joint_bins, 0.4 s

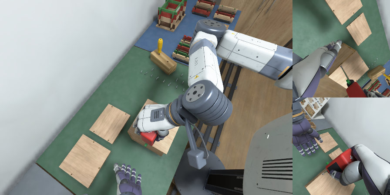R joints 86 13 -74 119 56 -95 76, 429 83 333, 1 5 -100, 92 40 3, 32, tips 30 24 123, 18 74 125, 3 68 124, -13 66 122, -27 68 110. L joints 35 71 -39 129 88 -59 135, 444 159 269, 15 -95 -26, -28 -29 91, 31, tips 56 -103 74, 27 -145 95, 4 -154 102, -18 -145 97, -40 -123 85. Torso joints 799. Base. Camera 376 175 773, 26 -40 -88, -87 -49 -3

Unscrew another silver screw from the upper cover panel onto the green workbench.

129 128 129 128 129 127 128 45 128 128 128 128 128 128 128 128 128 128 128 128 128 128 128 128 128 128 128 128 128 128 82 128 128 128 128 128 128 128 128 128 128 128 128 128 128 128 128 128 128 128
